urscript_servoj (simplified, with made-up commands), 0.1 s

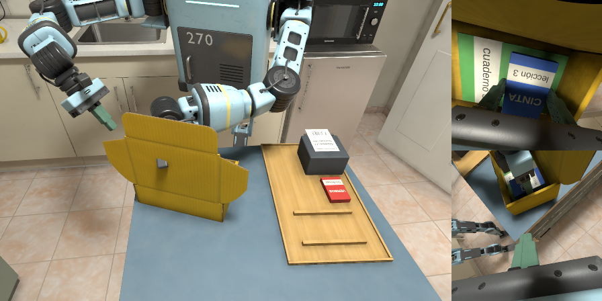R joints 93 52 -89 97 111 -63 -43, 480 -186 154, -1 55 -83, 98 -14 -10, 0. L joints 78 5 -75 64 65 -91 56, 518 10 43, -1 -1 -100, 0 -100 1, 69. Torso joints 502. Base. Camera 1023 279 612, -74 -18 -64, -26 97 3
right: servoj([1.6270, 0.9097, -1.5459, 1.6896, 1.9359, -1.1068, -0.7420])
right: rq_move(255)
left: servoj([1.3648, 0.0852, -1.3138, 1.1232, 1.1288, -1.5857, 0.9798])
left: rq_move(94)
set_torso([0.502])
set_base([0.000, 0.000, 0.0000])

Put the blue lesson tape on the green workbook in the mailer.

left: servoj([1.3416, 0.0798, -1.3214, 1.1018, 1.1091, -1.5547, 0.9678])
left: rq_move(121)
